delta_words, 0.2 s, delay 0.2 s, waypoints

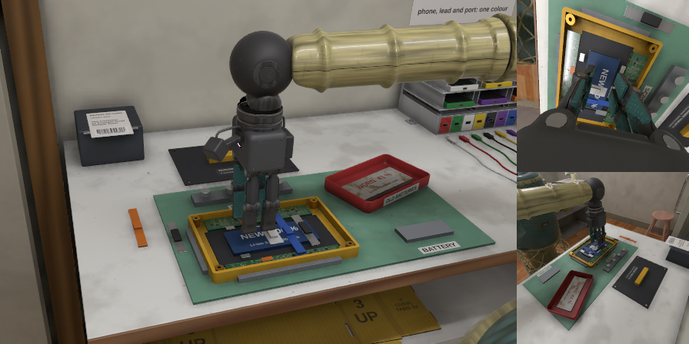R 14 454 714, -1 100 0, -34 0 94, 34. Camera 513, 2 47 88, 100 -5 0

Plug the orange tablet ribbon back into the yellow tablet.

R left 95 up 5 away 18 tipaway 0
